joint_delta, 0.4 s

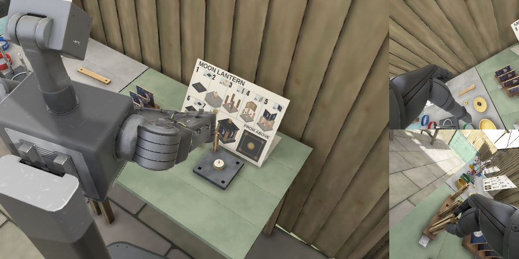R joints 53 9 -101 89 40 -40 20, 358 146 917, 0 0 -100, 25 97 0, 6, tips 13 25 104, 13 51 105, 6 36 57, -8 34 51, -18 33 46. L joints 132 79 -122 113 79 -65 37, 503 362 1275, 0 0 -100, -100 0 0, 81, tips 13 10 103, 18 -89 104, 3 -90 105, -11 -90 102, -24 -88 86. Torso joints 915. Base. Camera -366 -459 2020, 61 22 -76, 35 -94 1

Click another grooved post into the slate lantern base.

R541589506606542474490494t502517495i503484494m500500497r500500498l500501498 L500499500501500500502500 B500500500
